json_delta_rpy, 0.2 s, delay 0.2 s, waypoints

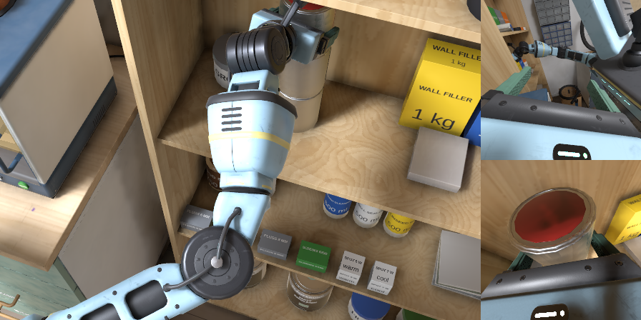R 759 -480 263, 88 -16 -46, -18 -98 0, 95. L 385 107 372, -16 -99 -7, -91 17 -38, 110. Camera 14 -624 992, 51 18 -84, 34 -94 0

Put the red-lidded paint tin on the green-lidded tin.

{"right": {"position": {"x": 0.2, "y": 0.3, "z": 2.0}, "rotation": {"roll": -0.3, "pitch": -0.1, "yaw": 0.5}, "grip": 1.00}, "left": {"position": {"x": -0.5, "y": 0.3, "z": 0.4}}}
